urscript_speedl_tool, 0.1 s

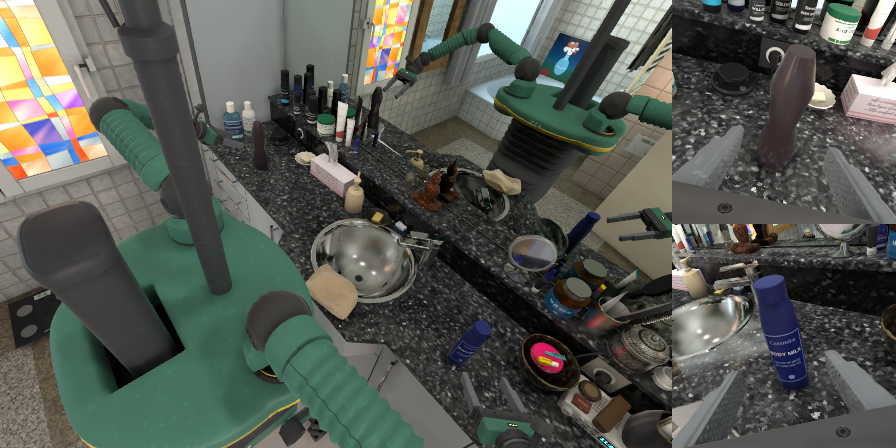R 422 781 270, 9 43 90, 99 0 -10, 82. L -346 762 1179, 65 54 53, 63 0 -78, 81. Base. Camera 1743, 6 72 69, 100 -9 0

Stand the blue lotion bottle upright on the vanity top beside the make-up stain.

halt
